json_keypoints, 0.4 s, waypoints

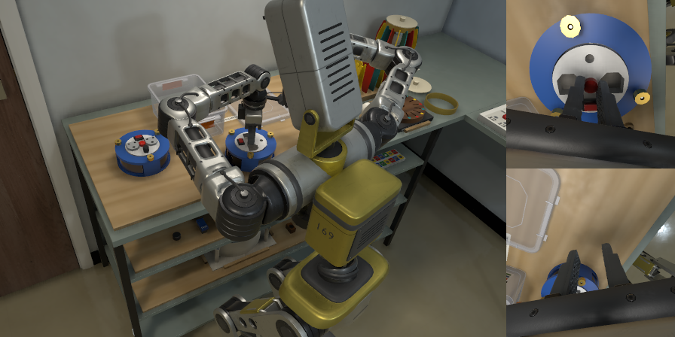R 370 -310 985, 0 0 -100, -89 -45 0, 30. L 377 -118 904, 0 0 -100, -74 67 0, 17. Base. Camera -357 618 1705, 52 -54 -66, -67 -74 7
{"right": {"points": [370.3, -309.5, 1104.7, 392.4, -298.4, 984.6, 347.4, -321.2, 984.8]}, "left": {"points": [377.2, -118.8, 1023.8, 363.5, -105.9, 903.8, 391.2, -131.0, 903.8]}, "base": [0.0, 0.0, 0.000]}

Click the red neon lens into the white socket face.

{"right": {"points": [370.3, -309.4, 1104.9, 392.5, -298.3, 984.8, 347.5, -321.2, 985.0]}, "left": {"points": [377.2, -118.9, 1023.7, 358.1, -100.8, 903.8, 396.7, -136.2, 903.7]}, "base": [0.0, 0.1, 0.000]}
